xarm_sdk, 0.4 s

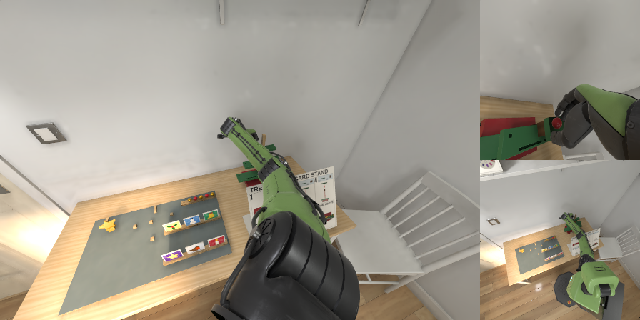R 384 -724 258, -38 -19 -91, 12 -98 15, 30, tips 14 24 124, 24 70 125, 6 69 126, -10 40 64. Base. Head -60 39. Camera 93 -75 740, 39 -68 -63, -87 -50 0
arm.set_servo_cartesian([383.5, -723.9, 257.9, 170.5, 23.2, 3.2])
arm.set_gripper_position(264)
arm.move_thumb(14.4, 24.4, 124.1)
arm.move_index(24.0, 69.5, 125.2)
arm.move_middle(5.9, 69.0, 125.5)
arm.move_ring(-9.7, 40.4, 63.8)
base.move(0.0, 0.0, 0.0)
head.move(-60.3, 38.8)

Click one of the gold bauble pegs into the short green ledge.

arm.set_servo_cartesian([388.4, -722.2, 273.0, 170.7, 22.4, 3.6])
arm.set_gripper_position(266)
arm.move_thumb(14.2, 24.1, 124.1)
arm.move_index(24.2, 69.9, 125.2)
arm.move_middle(5.9, 68.9, 125.5)
arm.move_ring(-9.7, 40.6, 65.9)
base.move(-0.1, 0.0, 0.0)
head.move(-60.2, 38.8)
